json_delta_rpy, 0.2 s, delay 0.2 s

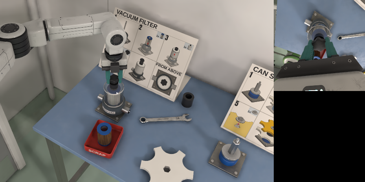R 905 -99 183, 0 0 -100, 63 -77 0, 36. Camera 185 -575 1065, 60 31 -74, 51 -86 6

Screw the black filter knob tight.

{"arm": {"position": {"x": 0.0, "y": -0.1, "z": 0.0}, "rotation": {"roll": 0.3, "pitch": -0.2, "yaw": -0.5}, "grip": 0.00}}
